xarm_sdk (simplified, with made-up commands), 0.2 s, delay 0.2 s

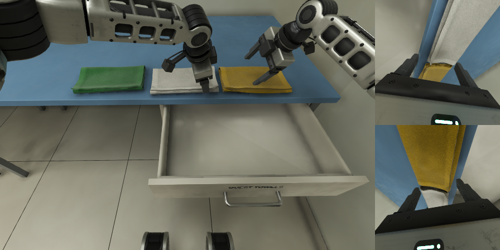R 617 -220 889, 33 34 -88, -89 -20 -41, 90. L 579 -47 888, 44 -17 -88, 89 19 40, 90. Base. Head 0 52. Camera 115 0 1222, 62 0 -79, 0 -100 0
right.set_servo_cartesian([616.5, -220.1, 889.2, -155.3, 13.6, -71.3])
right.set_gripper_position(693)
left.set_servo_cartesian([578.8, -47.5, 887.6, 155.4, 13.5, 96.2])
left.set_gripper_position(698)
base.move(0.0, 0.0, 0.0)
head.move(0.1, 51.9)

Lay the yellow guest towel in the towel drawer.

right.set_servo_cartesian([616.4, -220.2, 889.1, -155.3, 13.6, -71.3])
base.move(0.0, 0.0, -3.3)
